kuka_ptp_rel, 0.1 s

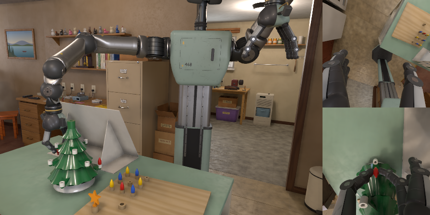R joints 99 65 -125 73 -67 12 -54, 496 -566 119, -3 1 -100, -89 44 3, 9, tips 0 -15 144, 23 81 144, 0 12 146, -23 82 143. L joints 151 24 -133 97 -74 51 -121, 511 195 501, 0 0 -100, 0 -100 0, 126, tips 0 76 145, 23 -74 147, 0 -74 147, -23 -74 147. Torso joints 877. Base. Camera 1304 -83 471, -98 -9 -20, -9 100 2

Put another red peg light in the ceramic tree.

R: PTP_REL {A1 -0.21, A2 -0.11, A3 -0.04, A4 -0.02, A5 0.25, A6 0.00, A7 0.13}
R: GRIP(0.0)
L: PTP_REL {A1 0.37, A2 -0.33, A3 -0.20, A4 -0.53, A5 -0.36, A6 0.59, A7 -0.59}
SET_torso({t1 -4.2})
